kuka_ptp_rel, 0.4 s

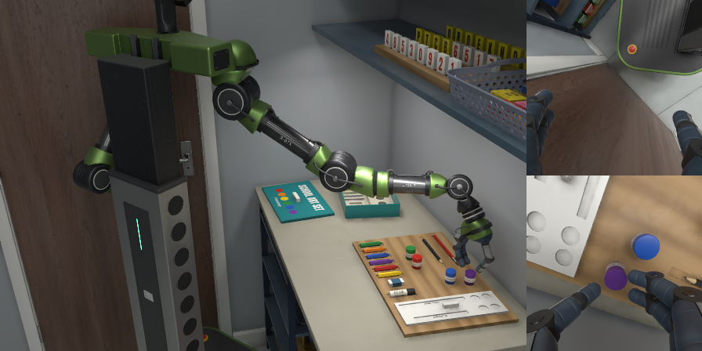R joints 66 49 44 -26 -61 -137, 325 -887 929, 0 0 -100, 23 97 0, 29, tips 0 -23 145, 12 23 147, -12 22 147. L joints 1 -48 125 0 -104 -1, 128 221 768, 21 0 -98, -98 0 -21, 126, tips 0 75 145, 12 -74 147, -12 -74 147. Torso joints 652. Base. Camera -1103 -1330 1857, 69 60 -41, 64 -77 -4

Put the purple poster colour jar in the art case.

R: PTP_REL {A1 -0.12, A2 0.71, A3 -5.32, A4 -1.30, A5 4.06, A6 2.54}
R: GRIP(32.2)
R: SET_thumb({thumb_x 0.0, thumb_y -2.1, thumb_z 0.0})
R: SET_index({index_x 0.0, index_y 1.2, index_z 0.1})
R: SET_middle({middle_x 0.0, middle_y 1.9, middle_z 0.1})
